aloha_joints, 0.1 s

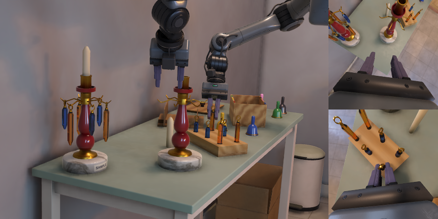R joints 41 55 -68 86 -61 9 -171, 407 -255 90, -9 54 -84, 98 17 1, 15. L joints 107 79 -123 119 -48 15 -125, 414 290 295, 14 -53 -84, -97 -25 0, 46. Torso joints 626. Base. Camera 21 1584 518, 29 -93 -22, -95 -31 4
[1.867, 1.382, -2.142, 2.071, -0.833, 0.259, -2.184, 0.49, 0.714, 0.958, -1.190, 1.496, -1.058, 0.151, -2.978, 0.16, 0.626, 0.000, 0.000, 0.000]

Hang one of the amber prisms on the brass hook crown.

[1.866, 1.381, -2.142, 2.071, -0.832, 0.259, -2.184, 0.49, 0.718, 0.966, -1.186, 1.510, -1.064, 0.151, -2.969, 0.12, 0.626, 0.000, 0.000, 0.000]
